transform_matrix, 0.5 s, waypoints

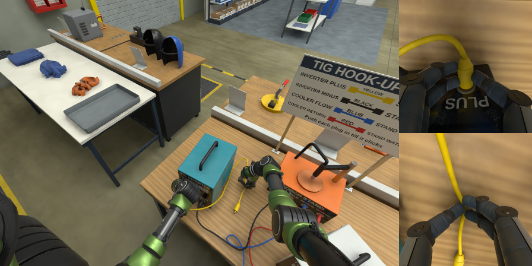R 621 -165 28, 0 -3 -100, -14 -99 3, 0, tips 0 -9 146, 12 4 146, -12 5 147. L 489 155 69, 18 -7 -98, 52 85 4, 14, tips 0 16 144, 12 -17 146, -12 -13 146. Base. Camera 109 13 979, 66 11 -74, 17 -99 0
right matrix: 0.990 -0.144 -0.003 0.621 -0.144 -0.989 -0.031 -0.165 0.001 0.031 -1.000 0.028; gripper: 0.000; thumb: 0.000 -0.009 0.146; index: 0.012 0.004 0.146; middle: -0.012 0.005 0.147
left matrix: -0.835 0.519 0.181 0.489 0.516 0.854 -0.066 0.155 -0.189 0.038 -0.981 0.069; gripper: 0.014; thumb: 0.000 0.016 0.144; index: 0.012 -0.017 0.146; middle: -0.012 -0.013 0.146
base: 0.000 0.000 0.000

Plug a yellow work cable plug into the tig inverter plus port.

right matrix: 0.990 -0.143 -0.005 0.622 -0.143 -0.989 -0.031 -0.165 0.000 0.031 -1.000 0.027; thumb: 0.000 0.026 0.121; index: 0.012 -0.023 0.129; middle: -0.012 -0.024 0.129
left matrix: -0.832 0.522 0.187 0.507 0.519 0.852 -0.070 0.148 -0.196 0.038 -0.980 0.069; gripper: 0.000; thumb: 0.000 -0.017 0.125; index: 0.012 0.012 0.132; middle: -0.012 0.012 0.132
